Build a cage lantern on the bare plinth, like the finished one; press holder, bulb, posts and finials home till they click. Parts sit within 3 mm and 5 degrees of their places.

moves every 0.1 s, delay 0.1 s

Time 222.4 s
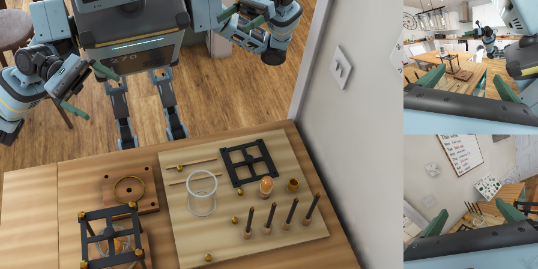C554 R438682411585507448448520417110e349742434 L519697496424508435439527574110e565768548

hold
R500496500 L500497500
R500488501e505492500 L500489501e502488506
R499480502499500500500e506485501 L500481502499500500500e501479509
R499476502e505481502 L500477501e500476508
R500481500e503483503 L500481500500500500500e499479506
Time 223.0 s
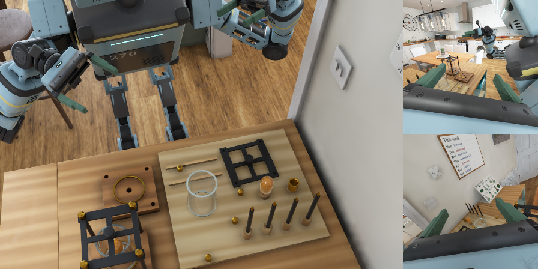C554 R438675411585506448448520417110e351738434 L519691496424507435439528574110e566763550

R501488498501500500500e501488505 L500487498501500500500e497485506
R501498497e501497503 L500496498e497494505
hold
R500502500
hold
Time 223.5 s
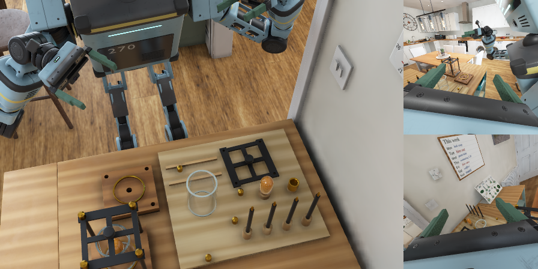C554 R438672411585507448448520417110e351734435 L519687496424508435439527574110e565756553

hold
L500500500 B501499499
B503494495
R500500499 B507487489
B511479482
B514472476
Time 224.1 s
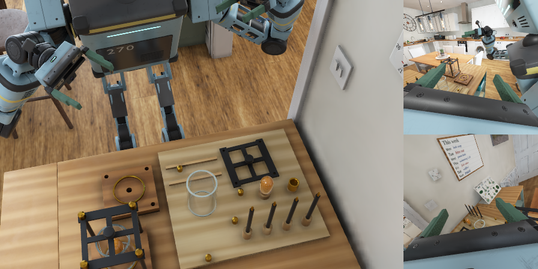C554 R435671409584507447447520418110e348733434 L517687493423507436440527575110e564756549

B515469473
B515469474
B514472476
B512477480
B508484486
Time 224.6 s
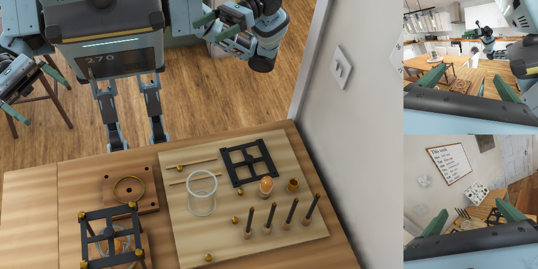C554 R409672397579507439439520423110e325733431 L498687473418508444447527580110e551756525

B504492494
hold
L503500502
hold
hold
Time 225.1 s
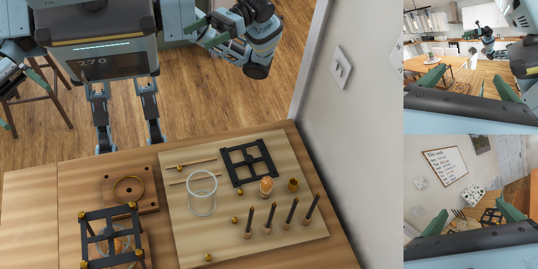C554 R402671394578507437438520425110e319734430 L493687468416507446449527582110e547756519

hold
hold
hold
L504502492504498499460
L509505482508495498460
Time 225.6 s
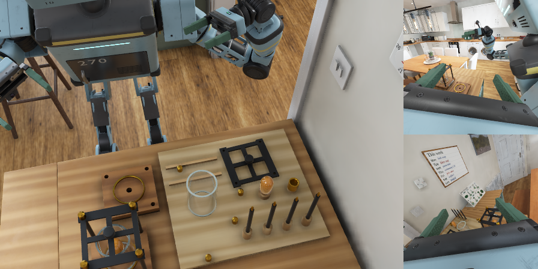C554 R402671394578507437438520425110e319733430 L493687468416507446449527582110e547756519

L516507470513490497460
L521507461518487496464
L525508453521483496500
L528510449522481496500
L529512450520480497500
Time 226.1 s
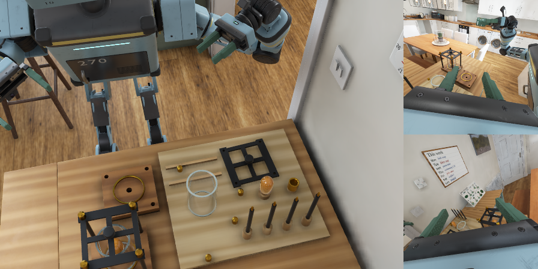C554 R402671394578507437438520425110e319733430 L502690451429528436435509576054e555740524

L529513454518480497500
L530517458517479497500
L532520460516478497500
L534525462515478498500e492422507
L537530464514477498500e489439492
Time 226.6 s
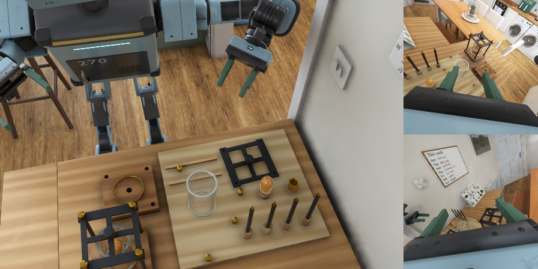C554 R402671394578507437438520425110e319733430 L518699428456555429412492547054e561702534

L539536466513477498500e488451483
L540539470511477497500e488460479
L539542475510478497500
L539544480508479498500
L539545483507480498500
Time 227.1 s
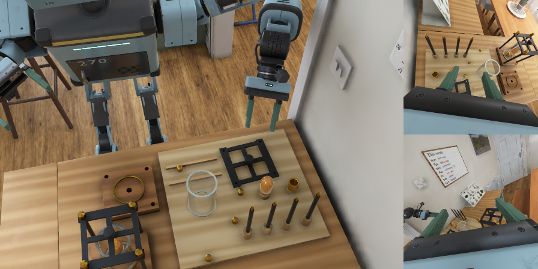C554 R402672394578507437437520425110e319734430 L539718411488572432401489506054e555676525

L538547487506481497500
L537548489505482497500
L536549492504482497500
L534549494504484497500
L529544496503486498500e493504468
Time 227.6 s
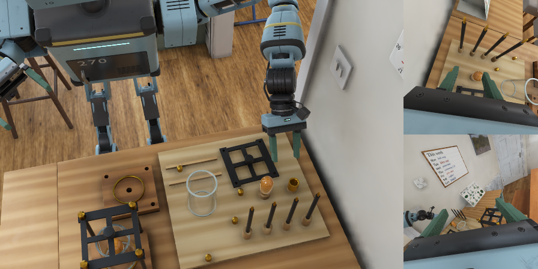C554 R402671394578507437437520425110e319733430 L559742405514579440404495471054e549669509

L524537498502489498500e495507473
L517527499501492498500e496506480
L511517499500495499500
L505508500500497499500
hold
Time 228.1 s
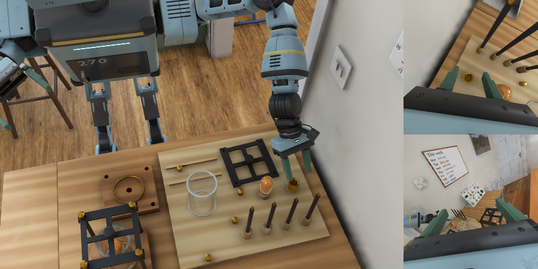C554 R402671394578507437438520425110e319733430 L570760404527580447411500455054e547672496

hold
L500500500
hold
hold
L499510499
L497520498500500501500
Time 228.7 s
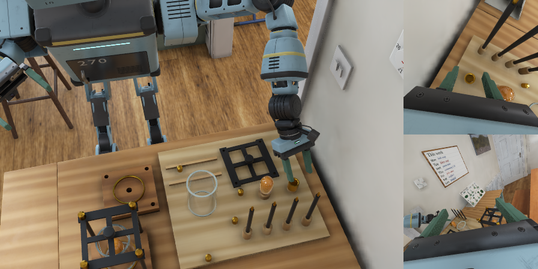C554 R402671394578507437438520425110e319733430 L571761404528580447411500454054e547672496

L497527498
L498527499500500500490
L499523499
L500517500
L500509500
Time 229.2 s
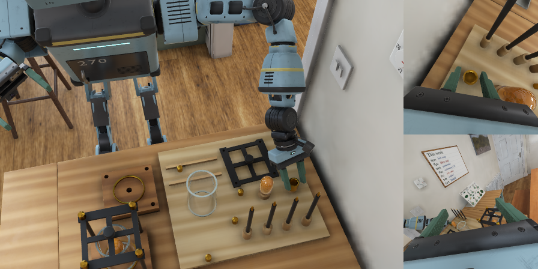C554 R402671394578507437438520425110e319733430 L570774403528580447411500454044e548678490

hold
hold
L500500500500500500460
L500500500500500500460
L500500500500500500464
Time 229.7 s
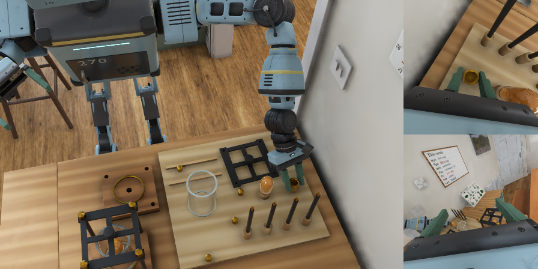C554 R402671394578507437438520425110e319733430 L570775403528580447411500454031e548680490

hold
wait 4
L500491500
L500480501
L499469502e493477508
L497464505
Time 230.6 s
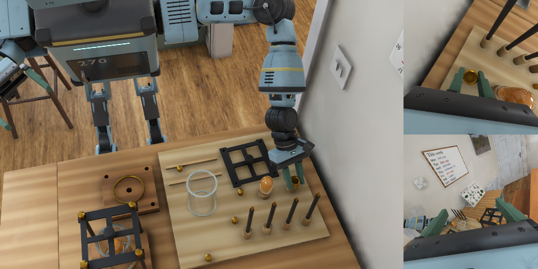C554 R402672394578507437438520425110e319733430 L570771403528580447411500454030e548677491

L492459513500501500500
L487460522500503500500
L482466529500509500500
L478475534500514500500
L475480539499516500500e505494554
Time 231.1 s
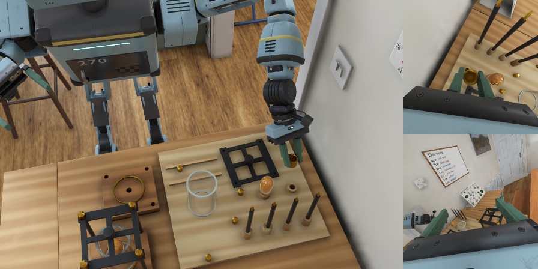C554 R402671394578507438438520424110e319734430 L564751411524580445409500459030e547666507

L472480542499516500500e500493555
L471480544499515500500e496494556
L471480545499514500500
L470481545500515500500
L469482544500516499500
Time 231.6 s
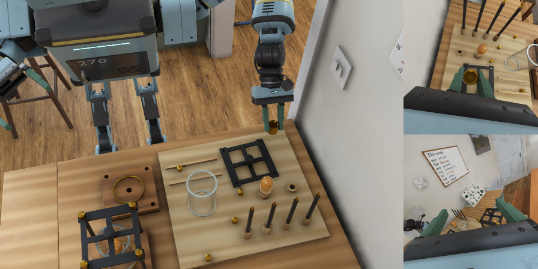C554 R402671394578507438438520424110e319734430 L550740434508579439401499486030e546662537

L468486540499518499500
L466491535499519500500
L464498526498520501500
L464506516497519501500
L464518499497518501500
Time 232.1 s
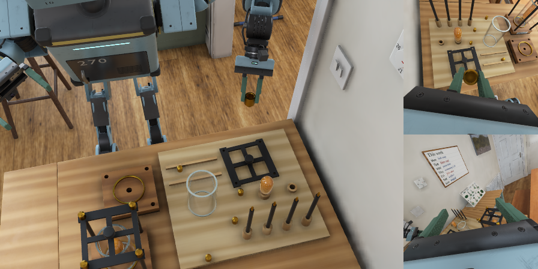C554 R402671394578506438438520424110e319734430 L532734453488577437402500518030e542670562

L465528483496517502500
L468534472496515502500
L471535467496513502500
L469531465496513502500
L466527466496512502500
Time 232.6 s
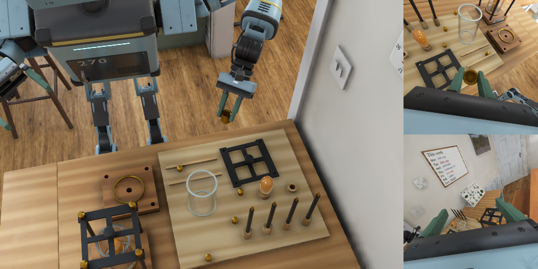C554 R402672394578507437437520425110e319733430 L514748444467572439412499547030e554685547

L464523468498508501500
L463518470e503582455
L460514470501498499500
L456511470502494498500
L454510472504491498500
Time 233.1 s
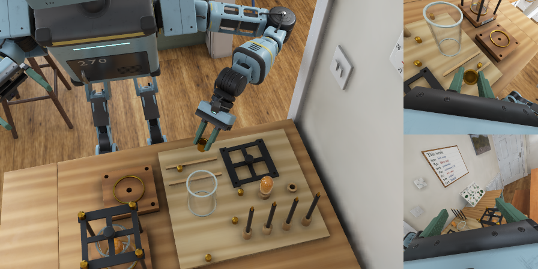C554 R402671394578507437438520425110e319733430 L495760427460570441417499556030e560725523

L453506473504491498500
L452503475503491498500
L451501476503492498500e459522439
L450501476503492498500e457512441
L451501476503492498500e453508445
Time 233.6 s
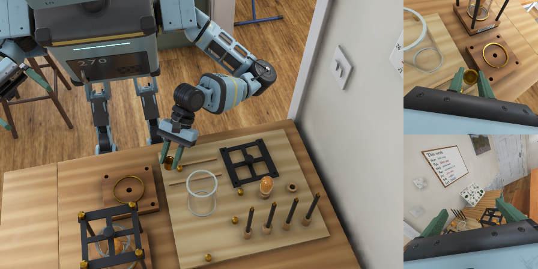C554 R402671394578507437437520425110e319733430 L470763412472576441409499542030e542749489

L451501478504492499500
L454500479503493499500
L462500482502494499500
L472500487502496499500
L485500493
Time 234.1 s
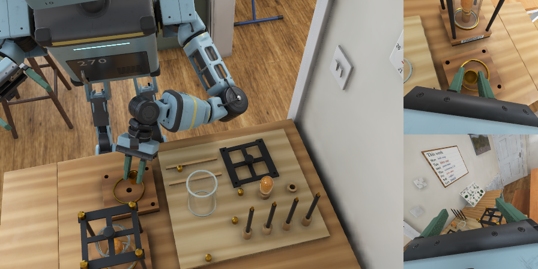C554 R402672394578507437437520425110e319733430 L445764400482580442404500529030e517752464

L495500498
hold
hold
hold
L501510501
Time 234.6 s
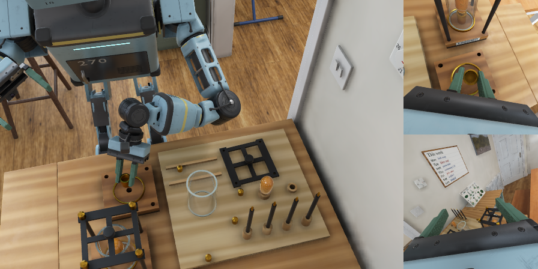C554 R402671394578507437438520425110e319733430 L442764398484580443404500527030e513751462

L501520501
L501522501
L500518500
L500514500
L500512501
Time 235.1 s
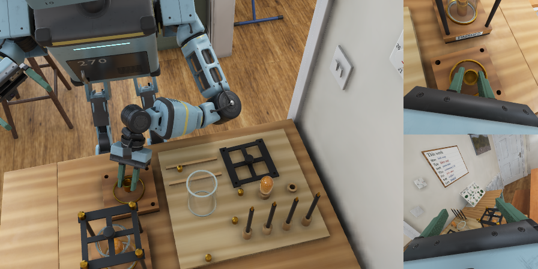C554 R402672394578507437438520425110e319734430 L442772398484580443404500528030e514755465

L501513501501499499500
L501515501503499499500
L501519501504500499500
L501519501504500498500
L501520501
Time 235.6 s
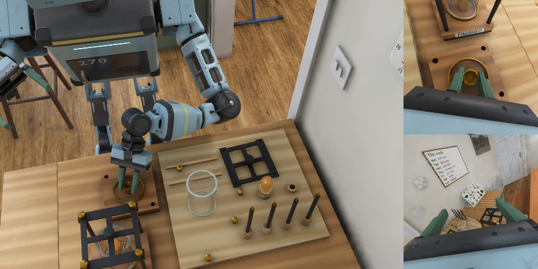C554 R402671395578506437438520425110e319733430 L442775398484580442404500527030e514757466

L501520501504500499500
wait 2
L501514501503500499500
L501508501502500500500
L500503500
L500499500501500500500
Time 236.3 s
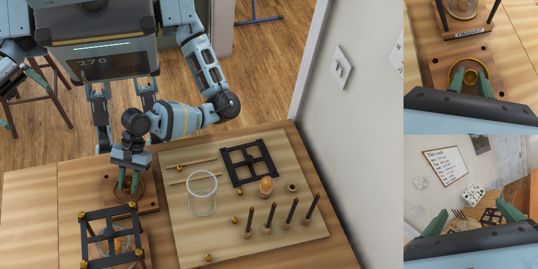C554 R402672394578507437438520425110e319734430 L442775398484580442404500527030e514757466

hold
hold
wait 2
L500499500500500500516
hold
hold
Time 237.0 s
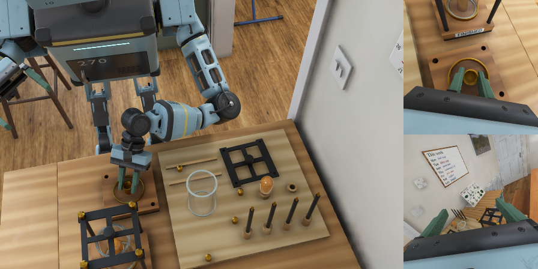C554 R402671394578507437438520425110e319733430 L442775398484580443404500527031e513757466

hold
L500498500
L500495500
L500491500
L500487500
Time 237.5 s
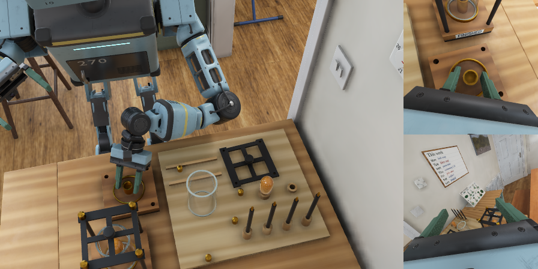C554 R402671394578507437438520425110e319733430 L442774398484580443404500527046e513756465

L502482500
L506477500
L516474500500498500500
L530473499500493500500
L541473499500490500514
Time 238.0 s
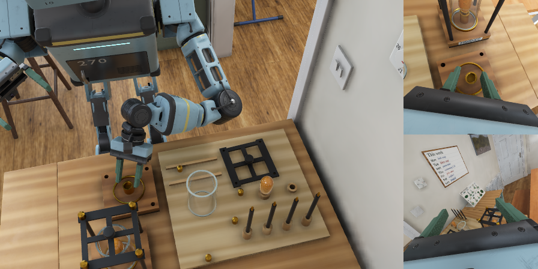C554 R402671394578507437438520425110e319733430 L445763398485580442403500526046e515751463

L546473499501490500500
L548472499501490500500
L548472499500490500500
L549476499500490500500
L552479498500489499500
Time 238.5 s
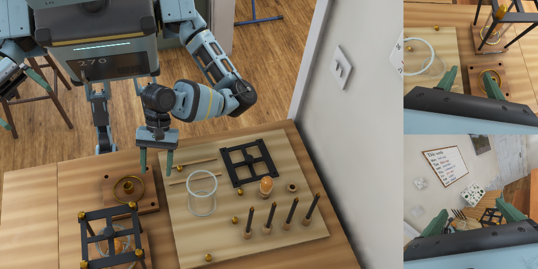C554 R402671394578507437438520425110e319734430 L469748398495580441400499508060e527744466

L554485498500488499500
L555490499500488500500
L555495499501488500500
L555499499500488500500
L555503499500489500500
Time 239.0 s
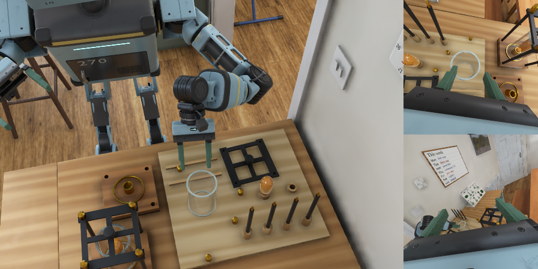C554 R402671394578507437438520425110e319734430 L498741398508581442401500486060e539738475

L556506499500489500500
L556508499500488500500
L555511499500488500500
L553513499500489500500
L551513499500489500500
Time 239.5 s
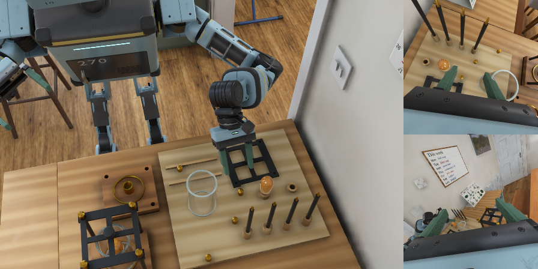C554 R402671394578507437438520425110e319733430 L527744398520581445406500466060e548736488

L543513500500490500500
L532510500500493499500
L520506500500496499500
L509502499500498500500
hold
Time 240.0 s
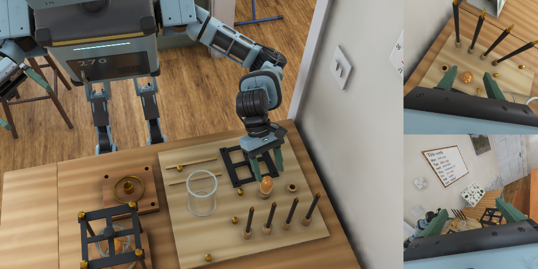C554 R402671394578507437438520425110e319733430 L547750398528581448412500452060e551736494

L499500500
hold
hold
hold
L500510500
L499520500
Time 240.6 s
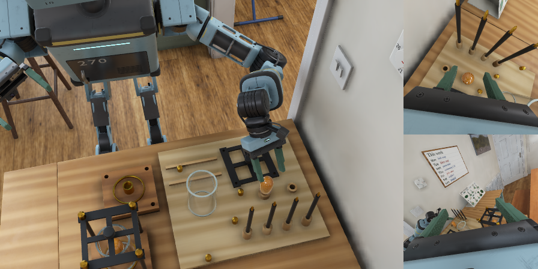C554 R402671394578507437438520425110e319733430 L548750398528581449412500452060e551736494

L499526500
L499527500
L499528500
L499527500500500500490
L499523500
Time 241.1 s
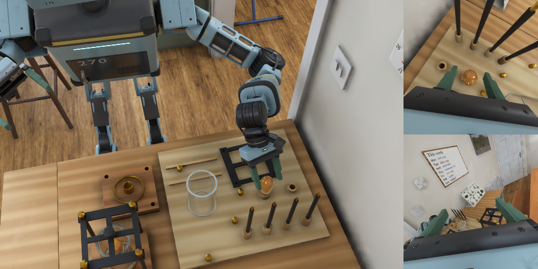C554 R402671394578507437438520425110e319733430 L548763398528581449412500452060e551740497

L500517500
L500509500
hold
hold
L500500500500500500460
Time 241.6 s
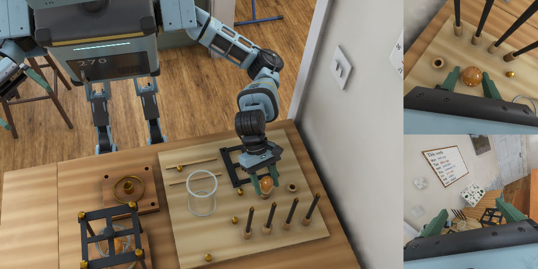C554 R402671394578507437438520425110e319733430 L547770398528581449412500452050e550743499

L500500500500500500460
L500500500500500500460
L500499500500500500463
hold
hold
L500500500
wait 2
L500496500
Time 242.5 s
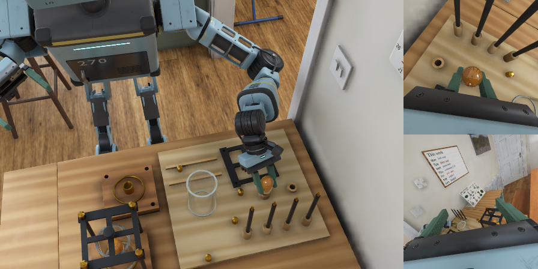C554 R402671394578507437438520425110e319733430 L547770398528581449412500452036e550743499

L500490500
L500485500
L499482501
L494479503
L487478507500502500500
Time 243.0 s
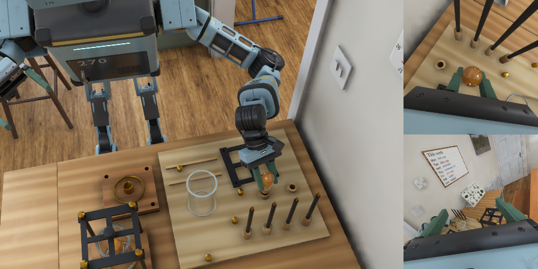C554 R402671394578507437438520425110e319733430 L547764398528581449412500452036e550741498

L473483513500506500500
L461490519500509500500
L455494523501511500500
L452495524501511500500e502498504
L450495523500511500500
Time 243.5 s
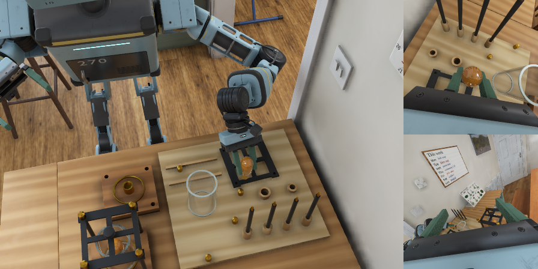C554 R402671394578507437438520425110e319734430 L529756407521581445407500464036e552740500

L450495521500511500500
L448496515501511500500
L446496509501511500500
L445497504500512500500
L445497500500512501500
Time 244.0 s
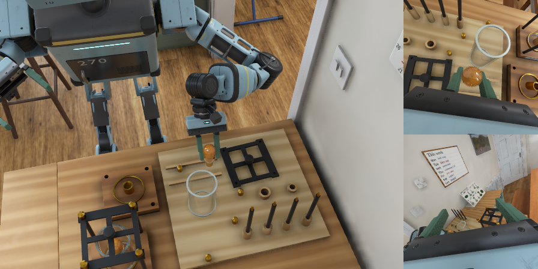C554 R402672394578507437438520425110e319733430 L501754415510581442401501484036e548742494

L446498495500512501500
L446498492500512500500
L447499489500511500500e474498465
L447499487500511500500e476491466
L448500484500512500500e473493468
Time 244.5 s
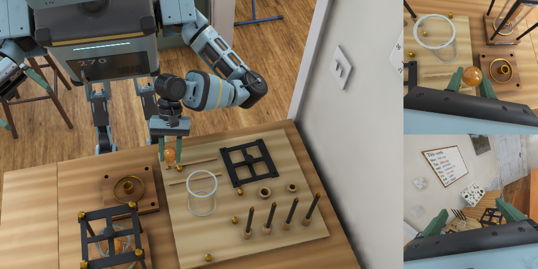C554 R402671394578507437438520425110e319733430 L472753410497581442400500505036e535746476

L449500483500511501500
L451500482500510501500
L455500483499510500500
L464500486499508500500
L475500490500505501500
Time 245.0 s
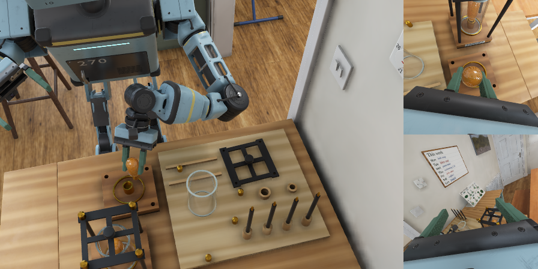C554 R402672394578507437438520425110e319733430 L447753401486581443403500524036e519744460

L488500495500503501500
L496500498
hold
hold
hold
L501509500500500499500
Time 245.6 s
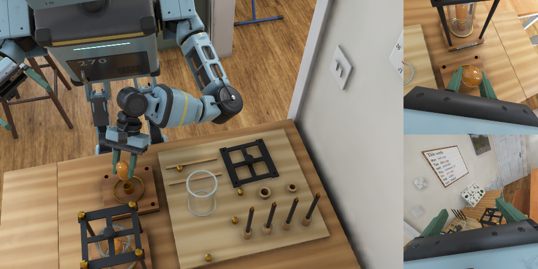C554 R402671394578507437438520425110e319733430 L442753399483581444404500528036e514743457

L501517500
L501518500
L500514500
L500512500
L500512500501500500500
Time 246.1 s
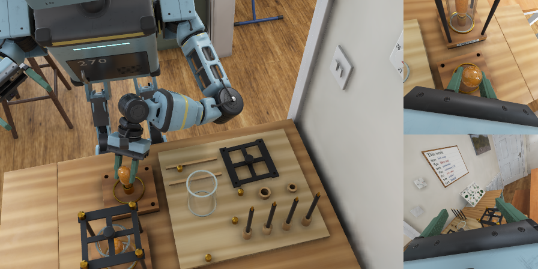C554 R402671394578507437438520425110e319734430 L442760399484581443404500528036e515747459

L501513500
L501512501502500499500
L501515501503499498500
L501519501504499498500
hold
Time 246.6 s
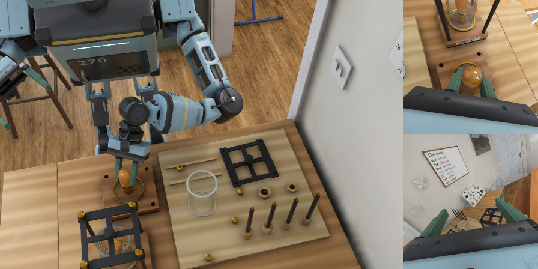C554 R402671395578506437438520425110e319733430 L442763399484581443404501528036e515748461

L501519502505500499500
L502519502
hold
L501518502
L501513501503500499500
L501507501
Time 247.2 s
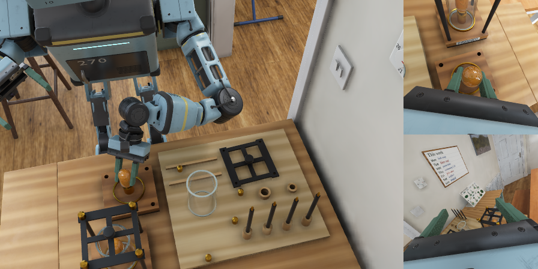C554 R402671395578507437438520425110e319734430 L442763398484581443404500528036e515748461

L501502501502500499500
L500499501501500499500
L500498501
L501498501500500500500
hold
hold
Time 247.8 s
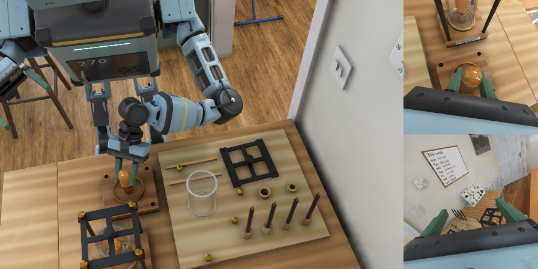C554 R402671394578507437438520425110e319733430 L442763398484581444404500528036e515748460

L500500500500500500500
hold
hold
hold
L500500500500500500518
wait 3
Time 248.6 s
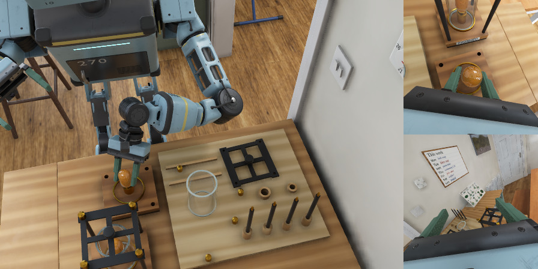C554 R402671394578507437438520425110e319733430 L442763398484581443404500528050e515748461

L500499500
L500492501
L500483501500500499500
L500473501
L501466500
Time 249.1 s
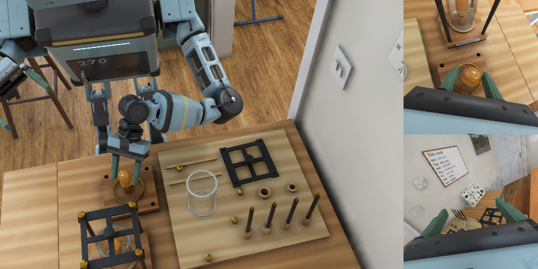C554 R402671394578507437438520425110e319733430 L442760399484581443404500528054e514747459

L510464498501498500500
L521465496501496500540
L534469494500493500540
L546475492500490500540e528477507
L553483490500488500534e534478513
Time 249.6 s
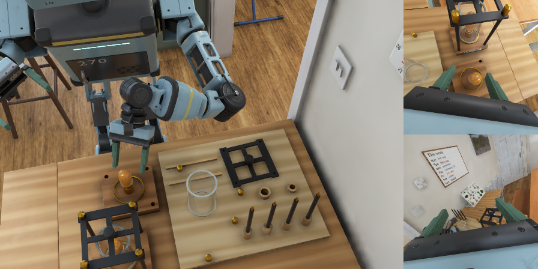C554 R402671394578507437438520425110e319733430 L450742397488581443402500522076e517737456

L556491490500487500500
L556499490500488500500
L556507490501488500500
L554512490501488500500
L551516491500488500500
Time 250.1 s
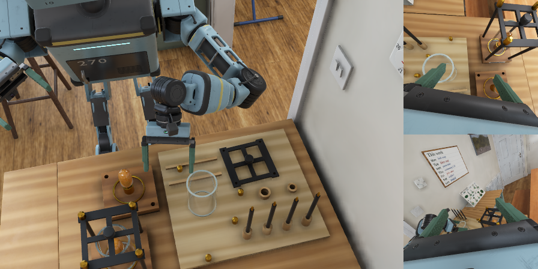C554 R402671394578507437438520425110e319734430 L479738392500582442400500500110e532731465

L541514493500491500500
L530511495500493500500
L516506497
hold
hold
